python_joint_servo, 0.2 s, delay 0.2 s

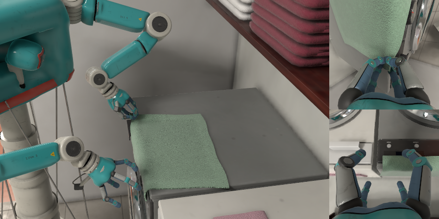R joints 51 25 -74 91 26 -46 -1, 487 18 872, 50 48 -72, -13 87 48, 102, tips 0 -58 123, 57 0 123, 0 57 123, -58 0 123. L joints 62 54 -116 140 -158 101 25, 267 324 880, 42 41 -81, 8 -90 -42, 3, tips 0 7 123, 3 0 123, 0 -9 125, -12 0 126. Torso joints 543. Camera 1036 -570 1619, -49 70 -52, 82 58 0
right.servo_j([0.887, 0.434, -1.299, 1.581, 0.446, -0.796, -0.015])
right.gripper.move(0.102)
right.move_thumb(0.000, -0.058, 0.123)
right.move_index(0.057, 0.000, 0.123)
right.move_middle(0.000, 0.057, 0.123)
right.move_ring(-0.058, 0.000, 0.123)
left.servo_j([1.074, 0.935, -2.027, 2.438, -2.751, 1.765, 0.430])
left.gripper.move(0.003)
left.move_thumb(0.000, 0.007, 0.123)
left.move_index(0.003, 0.000, 0.123)
left.move_middle(0.000, -0.009, 0.125)
left.move_ring(-0.012, 0.000, 0.126)
torso.move(0.543)

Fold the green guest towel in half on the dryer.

right.servo_j([0.792, 0.438, -1.266, 1.609, 0.268, -0.727, 0.035])
right.gripper.move(0.103)
right.move_index(0.058, 0.000, 0.123)
right.move_middle(0.000, 0.058, 0.123)
left.gripper.move(0.000)
left.move_thumb(0.000, -0.004, 0.116)
left.move_index(-0.014, 0.000, 0.112)
left.move_middle(0.000, 0.013, 0.111)
left.move_ring(0.013, 0.000, 0.112)
